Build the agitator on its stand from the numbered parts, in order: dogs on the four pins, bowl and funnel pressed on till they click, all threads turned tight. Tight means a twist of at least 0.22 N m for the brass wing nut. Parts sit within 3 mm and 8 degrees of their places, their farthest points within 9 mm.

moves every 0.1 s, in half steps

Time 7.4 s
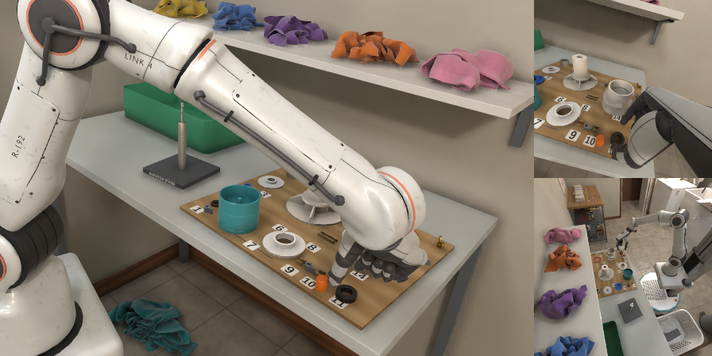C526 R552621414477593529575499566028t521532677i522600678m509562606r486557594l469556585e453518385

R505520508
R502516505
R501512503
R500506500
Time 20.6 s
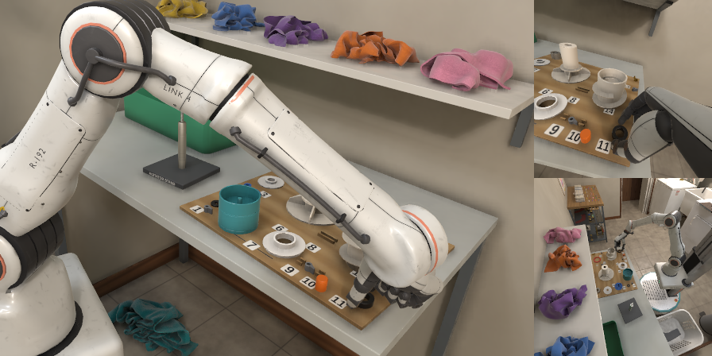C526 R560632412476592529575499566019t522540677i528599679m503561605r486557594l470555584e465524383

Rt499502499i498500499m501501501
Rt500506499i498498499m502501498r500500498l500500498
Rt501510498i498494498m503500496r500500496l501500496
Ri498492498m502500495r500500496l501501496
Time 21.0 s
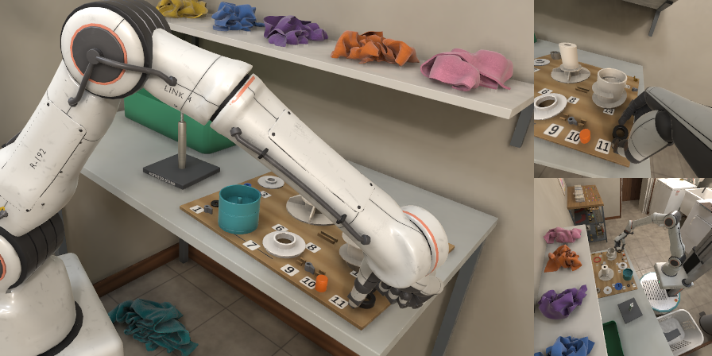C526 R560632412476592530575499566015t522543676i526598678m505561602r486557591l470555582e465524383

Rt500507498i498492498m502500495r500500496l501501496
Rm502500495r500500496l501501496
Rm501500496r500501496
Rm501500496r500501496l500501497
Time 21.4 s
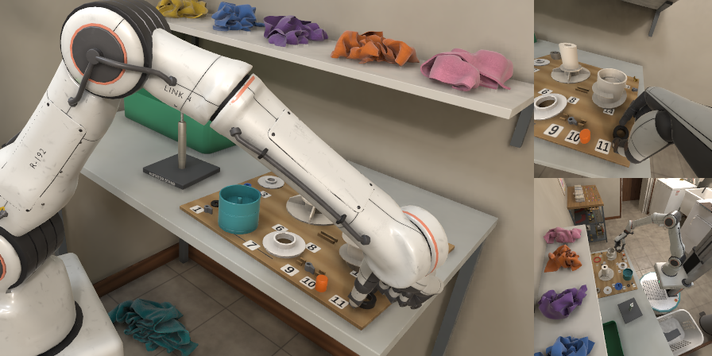C526 R560632412476592530575498566015t521543676i524597678m508561596r486557586l470557577e465524383

Rm501500496r499501496l500501497
R498496499t500507498i500492498m501501496r499501496l500501497
R498492499
R497486501i499492499m501502498r500502498l500501498
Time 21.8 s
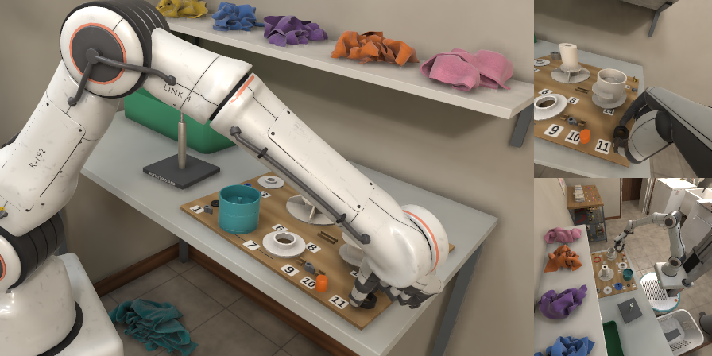C526 R560631412476592530575498566013t521544676i524595677m509562591r486558582l470558574e465524383

R497478501
R492462505t501505499m500502498r500502498l500501499
R478442513t501503500r499502498
R460434526500498500500t500500501i500499500m500501500r499501499
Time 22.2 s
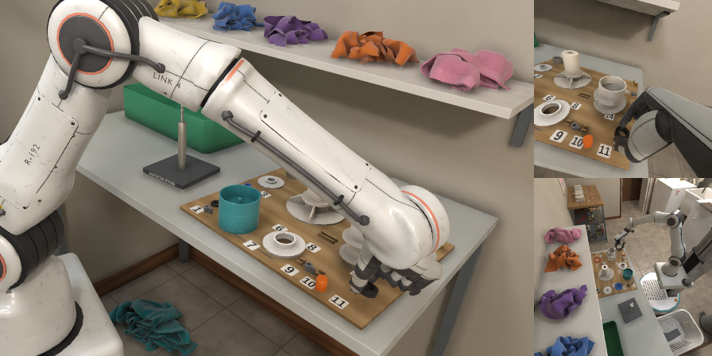C526 R558624414476592530575498566010t522548675i522593677m509564589r486560580l469559572e460521384

R440436541500496500500m500499502r500500502l501499502
R425448551500492500500t500501500m500499503
R417458556500490500500t501504499i500498499r500500501
R416468560499488502500i500497499m500500499r500501499l500500499
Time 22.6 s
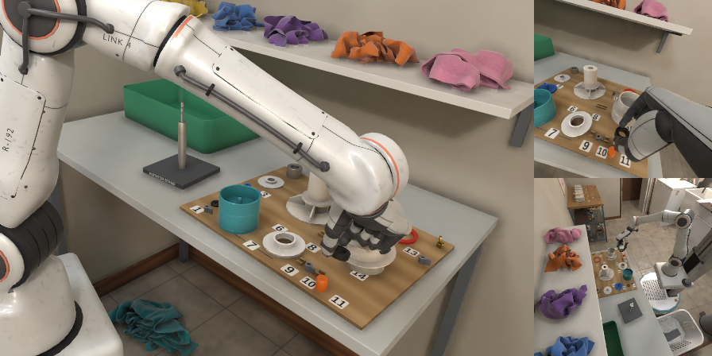C526 R544612424476593528572498569010t522547676i522593677m509563592r486560582l469558574e444514388

R418470565501486503500t500505499i500496499l500501499
R424470567501488503500t500505499i500494499m500501498r500501498l500501499
R424470572501488503500
R426472573502488501500
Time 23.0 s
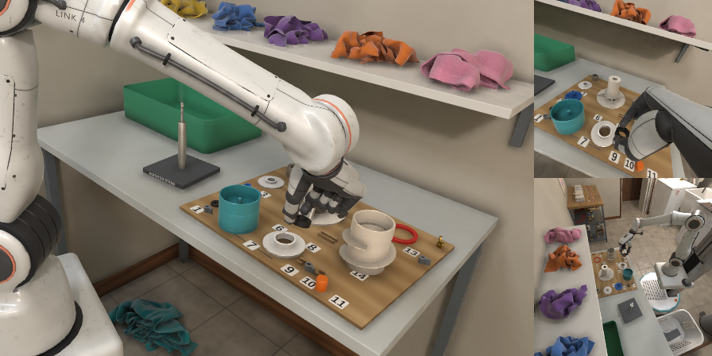C526 R526606439473593526566498575009t522548676i522593677m509564589r486561580l469559573e429511391

R428472573502488501500t500507498i501493498
R428470578501488503500
R432470579501488503500
R434470580502488501500l501500499
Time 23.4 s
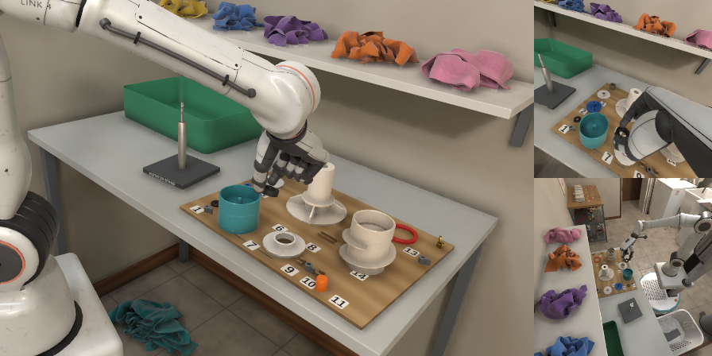C526 R511600455471593523559499581008t522549675i522593677m509564589r486561580l469559573e417510391

R434470580502488501500
R436470581502488501500
R436470581504488501500
R438468581504488501500
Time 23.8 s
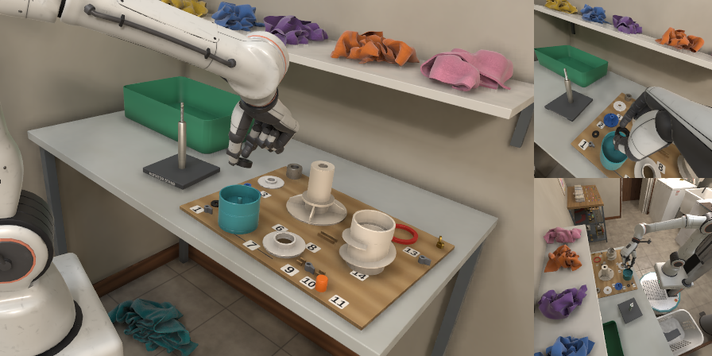C526 R496593473469593520551499586008t522549675i522593677m509564589r486561580l469559572e411511388

R439468582502488501500
R441470585502490501500
R442470587504490501500
R444468588504488501500
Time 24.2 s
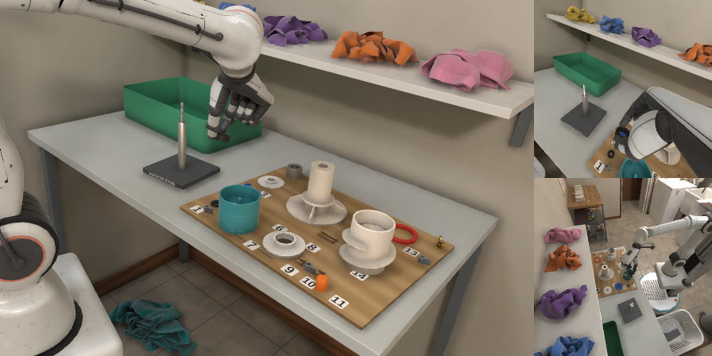C526 R483587491467593517544499590008t522549675i522593677m509564589r486561580l469559572e412511387

R447470589504488501500
R450470593502490501500
R454470594502490501500
R459472593504492501500
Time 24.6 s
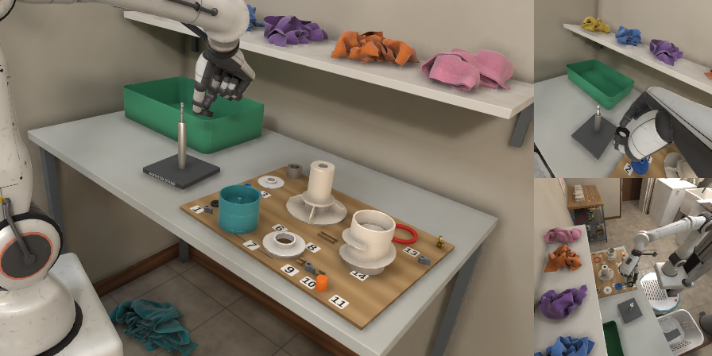C526 R473581509466593514537499593008t522549675i522593677m509564589r486561580l469559572e419510392

R463478589504494501500
R469486578
R475498561
R484506537504500500500
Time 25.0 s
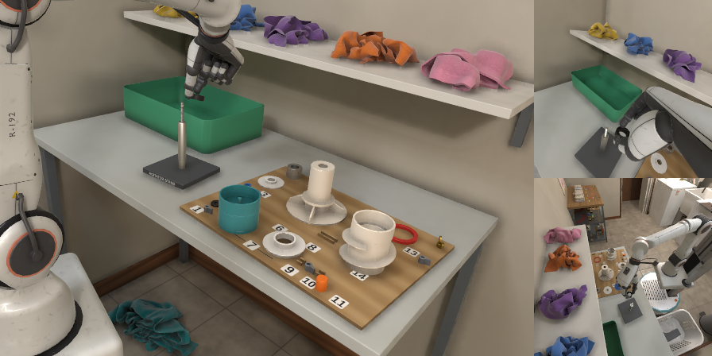C526 R465578528465593513533499595008t522549675i522593677m509564589r486561580l469559572e424511400

R494508515
R500508504
R503504499t501504499i501494499
Rt500501500i500497500l500500501
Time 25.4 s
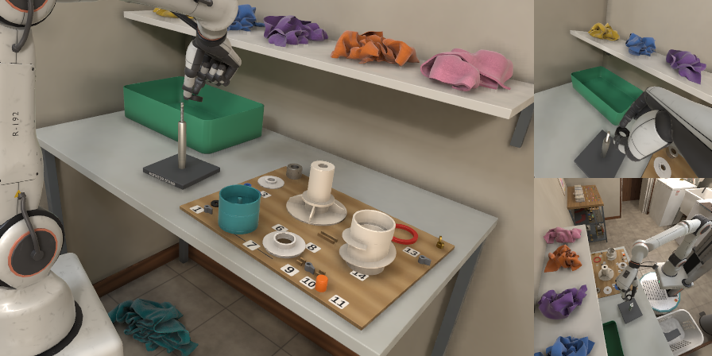C526 R464580530466593514532498595008t522549675i522593677m509564589r486561579l469559572e424511402

Rt500500501i500498500m500499502r499499502l501499502
Rt499501500m500499504r499499503l501499503
Rm500499504r500499503l501499503
Rt500502499r500499502
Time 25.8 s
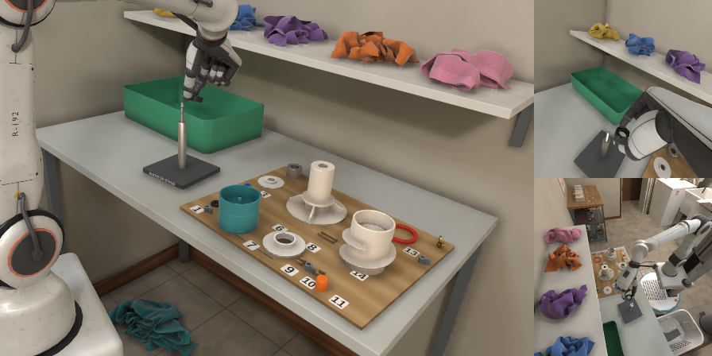C526 R464580530466593514533497594009t521548676i522593678m509563593r486560583l469558575e424511401

R501498496m500500502
hold
R500498496r500500501l501500501
hold
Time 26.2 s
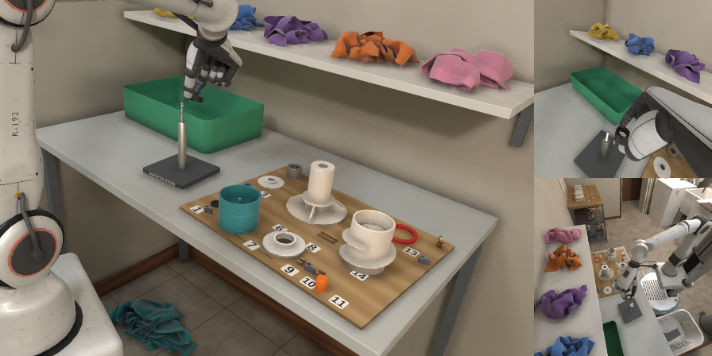C526 R464580530466593514533497594008t522549676i522594678m509563594r486559584l469558576e424511401

hold
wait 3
R494498498503500499500
R487498500505500498500
R478498500508500495500
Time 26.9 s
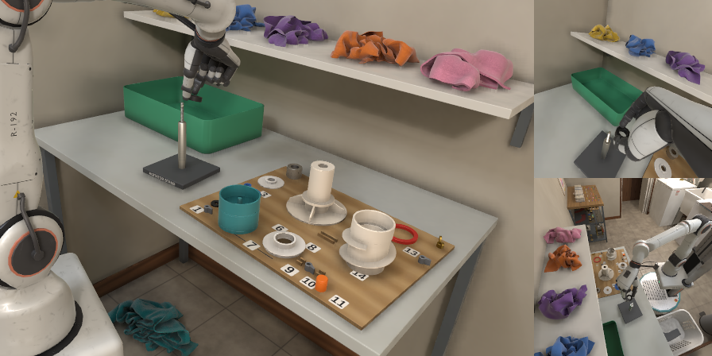C526 R463580530466593516533495594008t522549676i522594678m509563594r486560584l470558577e423511400

R472500500512502490500
R468498501518502487500
R468500501518502487500
R475510499517500489500t500502500i500497499r500500499
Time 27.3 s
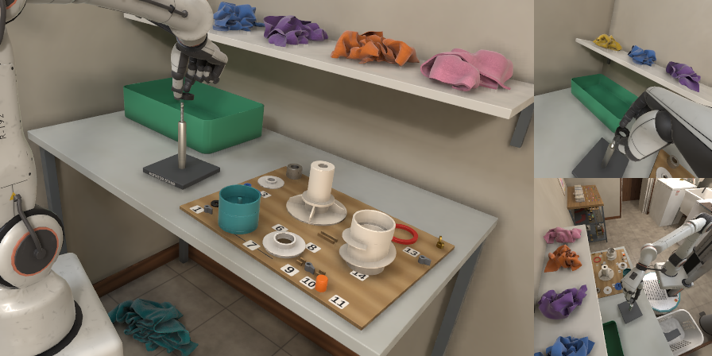C526 R457580532475593527533482593008t522549676i522594678m509563594r486560585l470558577e419511393

R482520497517500489500t500501500i500498499
R491526496511502493500t500502499i500497499
R497528497506502496500t500503499i500496499m500500499r500500499l500500499
R501528498t500501500i500498500
